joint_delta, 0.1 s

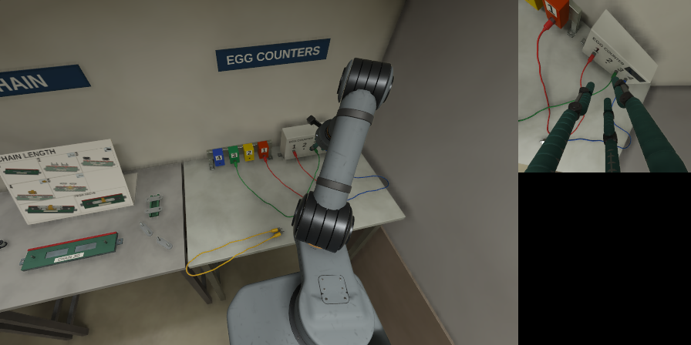R joints 11 24 42 113 111 18 -52, 662 -254 206, 55 -9 -83, 82 -15 56, 42. Torso joints 934. Base. Camera 14 151 912, 61 -14 -78, -23 -97 0

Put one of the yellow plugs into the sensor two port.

R440518483528577401571500 B500500500
